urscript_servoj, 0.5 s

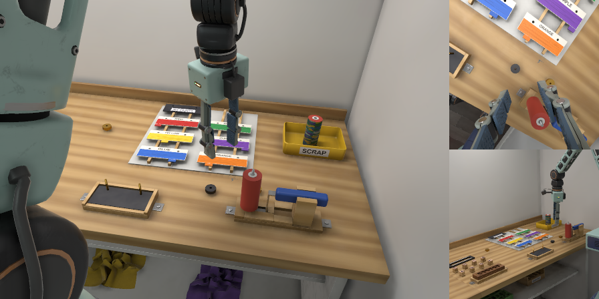R joints 17 24 8 112 -8 38 -54, 493 -95 160, 9 -4 -99, 76 -65 10, 50. Torso joints 381. Base. Camera -67 -170 541, 81 10 -58, 15 -99 4
servoj([0.3053, 0.4265, 0.1402, 1.9621, -0.1340, 0.6599, -0.9434])
rq_move(162)
set_torso([0.381])
set_base([0.000, 0.000, 0.0000])

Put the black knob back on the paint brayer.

servoj([0.4471, 0.6061, 0.3782, 1.8469, -0.3158, 0.7473, -1.7695])
set_base([0.000, 0.000, 0.0001])
